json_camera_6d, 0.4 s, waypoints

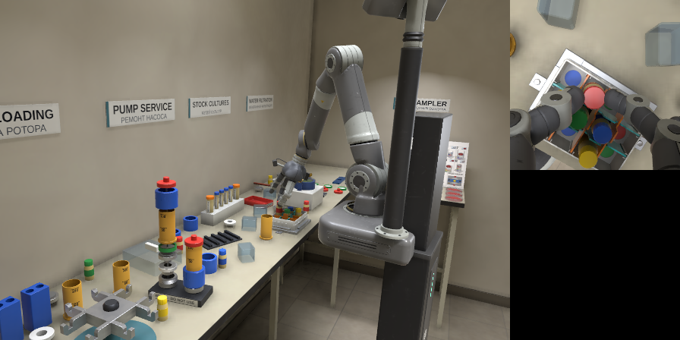R 108 126 1663, -40 89 21, -4 -25 97, 19, tips 0 -23 176, 30 102 174, 0 19 178, -30 94 176. Base. Camera 595, 3 -98 -22
{"arm": {"position": [0.108, 0.126, 1.663], "rotation": [-0.914, -0.379, -0.141, -0.044, -0.253, 0.966], "gripper": 0.019, "thumb": [0.000, -0.023, 0.176], "index": [0.030, 0.102, 0.174], "middle": [0.000, 0.019, 0.178], "ring": [-0.030, 0.094, 0.176]}, "base": [0.000, 0.000, 0.000]}

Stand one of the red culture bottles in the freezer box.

{"arm": {"position": [0.108, 0.154, 1.670], "rotation": [-0.914, -0.380, -0.141, -0.043, -0.255, 0.966], "gripper": 0.004, "thumb": [0.000, -0.018, 0.174], "index": [0.030, 0.101, 0.174], "middle": [0.000, 0.012, 0.176], "ring": [-0.030, 0.094, 0.176]}, "base": [0.000, 0.000, 0.000]}
